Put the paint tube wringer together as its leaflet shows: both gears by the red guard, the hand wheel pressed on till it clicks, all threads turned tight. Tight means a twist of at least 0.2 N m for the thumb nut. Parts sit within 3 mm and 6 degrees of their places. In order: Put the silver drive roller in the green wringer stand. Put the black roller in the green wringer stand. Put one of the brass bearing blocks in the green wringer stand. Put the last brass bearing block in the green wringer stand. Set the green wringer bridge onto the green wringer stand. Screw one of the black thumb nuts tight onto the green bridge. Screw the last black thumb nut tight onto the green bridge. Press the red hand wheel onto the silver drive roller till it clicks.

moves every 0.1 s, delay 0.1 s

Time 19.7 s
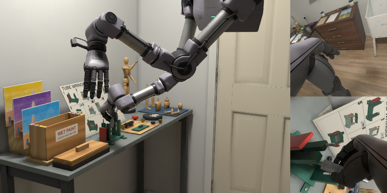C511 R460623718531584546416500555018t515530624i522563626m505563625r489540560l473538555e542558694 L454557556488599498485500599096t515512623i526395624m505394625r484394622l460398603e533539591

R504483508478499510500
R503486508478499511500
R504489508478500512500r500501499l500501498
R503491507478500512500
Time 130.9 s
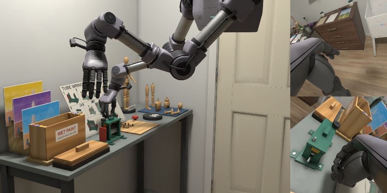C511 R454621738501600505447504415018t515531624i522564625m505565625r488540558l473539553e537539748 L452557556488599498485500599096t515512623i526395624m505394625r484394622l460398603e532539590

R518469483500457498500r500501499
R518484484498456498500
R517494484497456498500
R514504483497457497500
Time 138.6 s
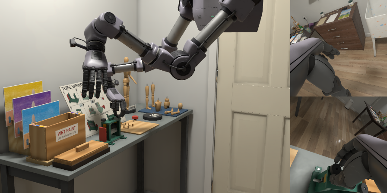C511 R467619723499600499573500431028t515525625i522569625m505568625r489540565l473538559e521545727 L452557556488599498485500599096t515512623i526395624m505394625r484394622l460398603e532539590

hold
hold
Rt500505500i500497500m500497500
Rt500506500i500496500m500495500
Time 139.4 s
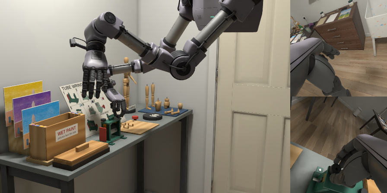C511 R467619723500600500578500437022t515527625i522564625m505563626r489540565l473538559e520545725 L452557556488599498485500599096t515512623i526395624m505394625r484394622l460398603e532539590

Rt501505499i500499500m500499500
Rt501514497i500495499m500496498r500500499l500500499
Rt502518495i499492498m500494497r500500497l500500497
Rm500493496
R500501500500511500500t502517495i499491497m500492496r500500497l500500498
R500501501500534500500m500492497r500500497l500500498
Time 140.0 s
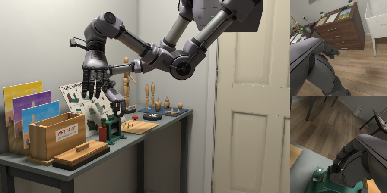C511 R467619723500600500578500437018t514528625i522563626m505560625r489540563l473538557e520545724 L452557556488599498485500599096t515512623i526395624m505394625r484394622l460398603e532539590

R500500501500554501500t502519495i499490497m500492497l500500498
R500500501500562501500t502520494i499489497m500491497r500500497l500500498
R500500501499561500500t503522493i499488496m500489495l500501498
R500501501499562500500r500501497l500501498
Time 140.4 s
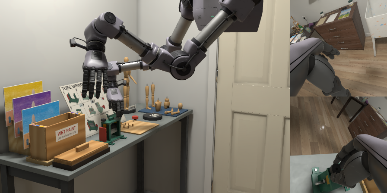C511 R467619723500600501524501403018t514529625i522563626m505561626r489540560l473538554e532543740 L453557556488599498485500599096t515512623i526395624m505394625r484394622l460398603e532539590

R500501501499561501500l500501498
R501500500500557501500
R501500500500554501500m500490496r500501499l500501499
R500500500500552501500
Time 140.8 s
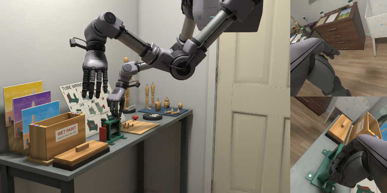C511 R466619723502600501443501418017t514529625i522563625m505560625r488541557l473539552e552540751 L453557556488599499485500599096t515512623i526395624m505394625r484394622l460398603e532539590

R500500500500550502500
R500501500501550501500
R500501500501552501500
R500500500501555501500
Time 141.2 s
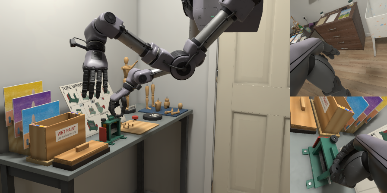C511 R466619723501600499403501477017t514529625i522563625m505560625r488542556l472540551e566546741 L453557556488599498485500599096t515512623i526395624m505394625r484394622l460398603e532539590

R500501500501558500500
R500501500502562500500
R500500500502563500500
R500500500502562500500
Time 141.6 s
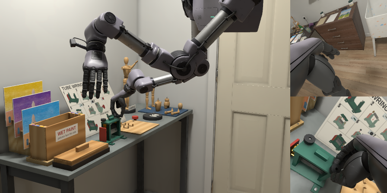C511 R467619723501600498418501557017t514529625i522562625m505560625r488542556l472540551e567556720 L453557556488599498485500599096t515512623i526395624m505394625r484394622l460398603e532539590

R500500500501562499500
R500500500501562499500
R500500500501562499500
R500500500501554499500
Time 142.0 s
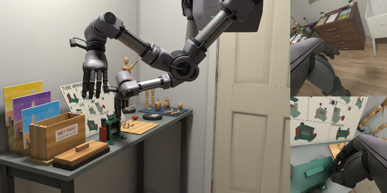C511 R467619723499600499493501600017t514529625i522562625m505560625r488542556l472540551e550559705 L453557556488599498485500599096t515512623i526395624m505394625r484394622l460398603e532539590

R500500500501533498500
hold
Rt505522493r500501499l500501499
hold
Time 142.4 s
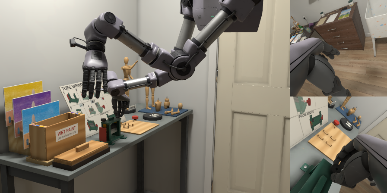C511 R467619723500600500542500591017t513529625i522562625m505560625r488542556l472540551e537557702 L452557556488599498485500599096t515512623i526395624m505394625r484394622l460398603e532539590

R500499500500499500500t503515496i499492498m500493497
R499499500500497500500t500504499i500498499m500499499r500499501l500499501
R499498501500488500500t499500500i500500499m500501500
R498496501500467500500t499500500i500501500
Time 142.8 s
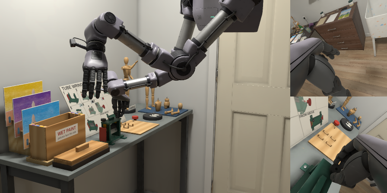C511 R467619723500600500540500592019t514528625i522563626m505560626r488543556l472540551e537557702 L453557556488599498485500599096t515512623i526395624m505394625r484394622l460398603e532539590

R499495500500449501500t499500500m500501500
R500497499500440501500t500500499i500501500
R500499500500440501500t500497499i500503499m500503499
R499500500499438500500t501496499i500504500m500507499r500499503l500499503
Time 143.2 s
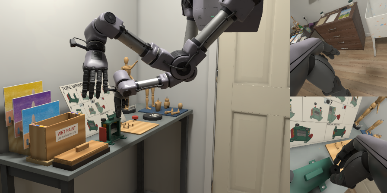C511 R467617723501600500479500598022t514526625i522564625m505563626r488542556l472539552e553559706 L453557556489599498485500599096t515512623i526395624m505394625r484394622l460398603e532539590

R500500500499438500500t501497500r500499505l500499505
R500500499499439501500t501500500m500503500r500498506
R501500499499439501500t501502500r500499506l500499504
R501499500498442501500l500499503
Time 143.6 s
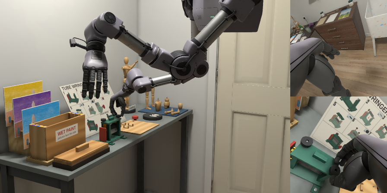C511 R466618723502600501410501545030t514523624i522568625m505569625r489541561l473538556e568555723 L453557556488599498485500599096t515512623i526395624m505394625r484394622l460398603e532539590

R500499500498444501500r500500503
R500499500498447501500l500500501
R500500500498449500500l500500501
R500499501499449499500
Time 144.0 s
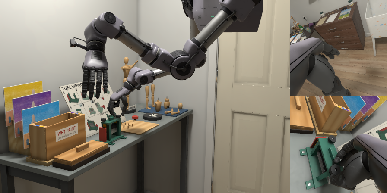C511 R467618722500600501406501466028t515525624i522568625m505569625r489540566l473537559e566545743 L453557556488599498485500599096t515512623i526395624m505394625r484394622l460398603e532539590

R500499500499449499500
R500499500498447499500
R500499500498444499500
R500498500498440499500
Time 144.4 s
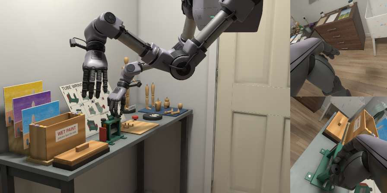C511 R467618723500600502453501412028t515525624i522568625m505569625r489540566l473537560e551539751 L453557556488599498485500599096t515512623i526395624m505394625r484394622l460398603e532539590

R500498499499439498500
R500500499500438498500
R499502499500438498500
R500503498500446498500
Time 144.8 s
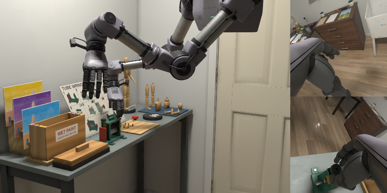C511 R467618723498600500538501407028t515525624i522568625m505569625r489540566l473537560e530544738 L453557556488599498485500599096t515512623i526395624m505394625r484394622l460398603e532539590

R501502497500468498500
hold
R501500501
hold
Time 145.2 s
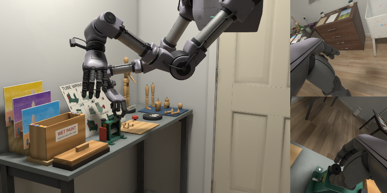C511 R467619723499600499578500437028t515525624i522568625m505569625r489540566l473537560e520546725 L453557556488599498485500599096t515512623i526395624m505394625r484394622l460398603e532539590

Rt500501500i500497500m500498500
Rt500504500i499495500m500496500
Ri499494500m500495500
Rt500501500i499494500m500495500
